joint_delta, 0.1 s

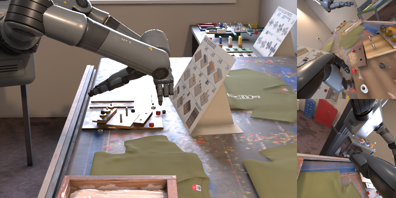R joints 64 117 -88 112 -41 84 55, 322 -351 190, -2 4 -100, -51 86 5, 28, tips 58 103 74, 33 143 96, 6 153 101, -22 145 97. L joints 82 36 -115 53 -9 57 74, 617 41 54, -2 -10 -99, 17 98 -10, 10, tips 17 -28 124, 25 -65 125, 6 -44 75, -13 -40 67. Torso joints 695. Base. Camera -84 -1615 657, 35 88 -32, 93 -37 0

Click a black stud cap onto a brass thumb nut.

R500501500502500499501501t500500500i500500500m500501500r500500500 L517417445380508541608501t500500500i500500500m500500500r500499500 B500500500
